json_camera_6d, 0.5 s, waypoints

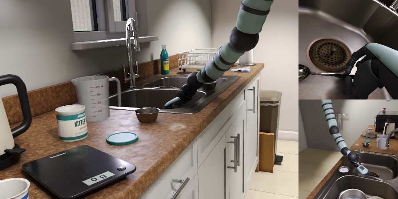R 100 111 1441, -6 99 9, -71 -11 70, 0, tips 14 35 109, 21 52 109, 5 44 63, -12 43 56, -28 40 51. Base. Camera 429, -6 -97 -21
{"arm": {"position": [0.100, 0.111, 1.441], "rotation": [-0.707, 0.027, -0.707, -0.705, -0.105, 0.701], "gripper": 0.000, "thumb": [0.014, 0.035, 0.109], "index": [0.021, 0.052, 0.109], "middle": [0.005, 0.044, 0.063], "ring": [-0.012, 0.043, 0.056], "little": [-0.028, 0.040, 0.051]}, "base": [0.000, 0.000, 0.000]}

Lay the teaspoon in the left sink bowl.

{"arm": {"position": [0.101, 0.123, 1.443], "rotation": [-0.707, 0.027, -0.707, -0.705, -0.105, 0.701], "gripper": 0.000, "thumb": [0.017, 0.043, 0.105], "index": [0.020, 0.047, 0.106], "middle": [0.005, 0.044, 0.063], "ring": [-0.012, 0.043, 0.056], "little": [-0.027, 0.040, 0.051]}, "base": [0.000, 0.000, 0.000]}
